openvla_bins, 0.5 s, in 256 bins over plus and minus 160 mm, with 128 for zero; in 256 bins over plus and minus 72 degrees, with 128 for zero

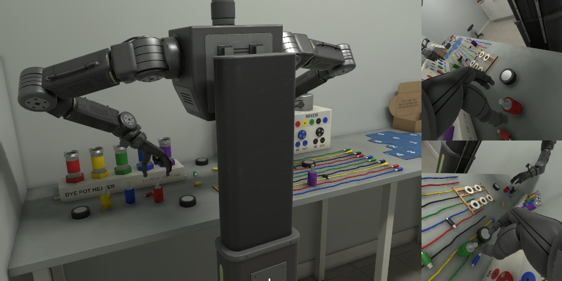R 270 -17 1479, 3 97 26, -80 18 -58, 13, tips 12 21 104, 13 57 105, 5 36 63, -8 34 55, -18 33 50. L -186 112 1197, 4 96 26, -99 7 -12, 63, tips 12 -1 105, 20 -77 106, 5 -76 106, -8 -34 55, -18 -33 50. Base. Camera 528, -4 -96 -27

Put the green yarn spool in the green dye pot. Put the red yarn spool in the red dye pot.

128 140 131 128 127 128 42 128 128 128 128 128 128 128 128 128 128 128 128 128 128 128 128 128 128 128 128 128 199 128 128 128 128 128 128 128 128 128 128 128 128 128 128 128 128 128 128
